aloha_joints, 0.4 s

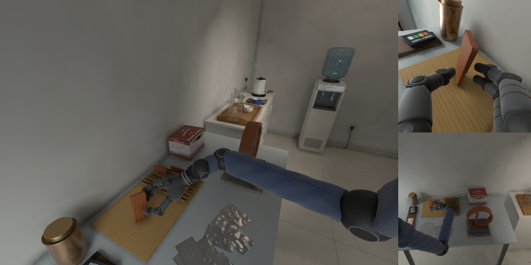R joints 2 27 28 77 -56 -15 93, 776 -628 81, 80 27 -53, 42 -89 19, 40, tips 0 -31 176, 15 31 178, -15 31 178. Torso joints 913. Base. Camera 509 -146 657, 11 -89 -45, -99 -12 0
[0.038, 0.464, 0.488, 1.340, -0.983, -0.268, 1.626, 0.26, 0.000, -0.031, 0.176, 0.015, 0.031, 0.178, -0.015, 0.031, 0.178, 0.913, 0.000, 0.000, 0.000]

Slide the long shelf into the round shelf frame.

[0.065, 0.494, 0.489, 1.270, -1.058, -0.194, 1.633, 0.26, 0.000, -0.031, 0.176, 0.015, 0.030, 0.178, -0.015, 0.031, 0.178, 0.913, 0.000, 0.000, 0.000]
